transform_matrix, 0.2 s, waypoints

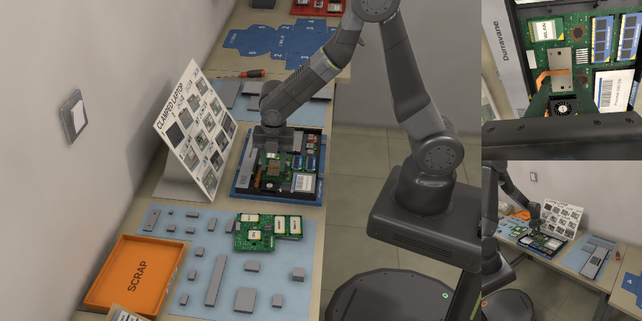R 462 104 857, 0 0 -100, -95 -33 0, 42. Base. Camera -28 1139 1744, 40 -69 -60, -87 -48 -2
matrix: 0.327 -0.945 -0.003 0.462 -0.945 -0.327 -0.001 0.104 0.000 0.003 -1.000 0.857; gripper: 0.042
base: 0.000 0.000 0.000

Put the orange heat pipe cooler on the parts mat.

matrix: 0.326 -0.945 -0.002 0.462 -0.945 -0.326 -0.002 0.104 0.001 0.003 -1.000 0.852
